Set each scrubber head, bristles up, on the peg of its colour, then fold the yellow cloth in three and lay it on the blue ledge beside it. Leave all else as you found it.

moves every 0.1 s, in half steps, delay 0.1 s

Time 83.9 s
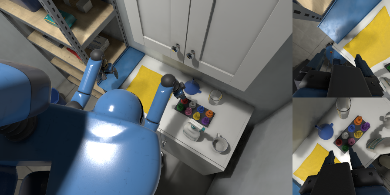C564 R520760371536593511529500404048e458733300 L406760411500600500600500496094e369720344

B520553440
B522557435
B523559432
B524560430
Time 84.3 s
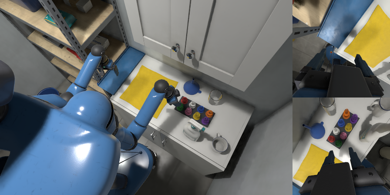C564 R511759359537593504510500401048e437733301 L406760420500600500597500478094e359720360

B524558432
B522556435
B520552440
B517545448
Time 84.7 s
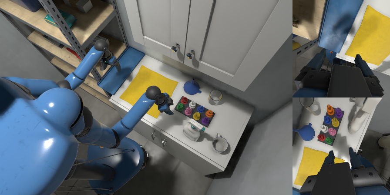C564 R500759347537593496490500401048e417733305 L411760428500600500591500458094e352720379

B514537456
B510529467
B507519478
B503508490
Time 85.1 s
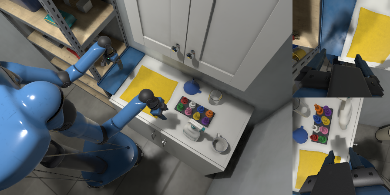C564 R493759342537593491478500403048e407733309 L414760433500600500585500447094e350720390

hold
hold
hold
hold
